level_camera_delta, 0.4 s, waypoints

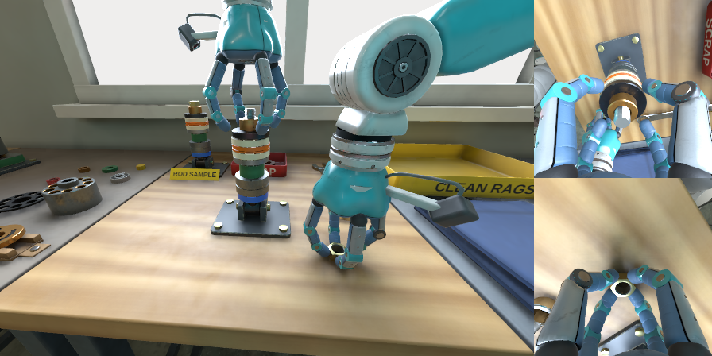R 98 197 202, -1 100 0, -100 -1 8, 20, tips 0 -16 123, 16 0 123, 0 17 123, -17 0 123. L -25 40 291, -1 100 -1, -46 0 89, 60, tips 0 36 123, 36 0 123, 0 -37 123, -38 0 123. Base. Camera 211, 0 41 91, 100 0 0

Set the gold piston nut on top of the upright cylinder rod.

R500450500500500500485t500519488i473500482m500471481r526500483 L500460500501500500501t500500500i501500500m500500500r500500500 B500500500
